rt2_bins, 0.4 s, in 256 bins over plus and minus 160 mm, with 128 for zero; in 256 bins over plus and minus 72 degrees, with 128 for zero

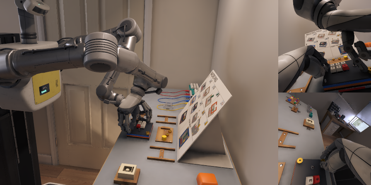R 525 -64 44, 0 -1 -100, -53 -85 0, 6, tips 17 40 134, 26 63 136, 7 62 135, -11 43 68. L 576 47 36, 57 -29 -77, -82 -21 -53, 0, tips 19 -52 129, 25 -62 135, 7 -64 135, -11 -45 64. Base. Camera 708 -916 481, -16 94 -30, 98 18 2

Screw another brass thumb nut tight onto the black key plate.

0 129 127 128 128 128 42 255 128 129 127 128 126 127 128 127 128 128 129 125 128 128 128 128 128 128 255 128 128 128 128 128 128 128 128 128 128 128 128 128 128 128
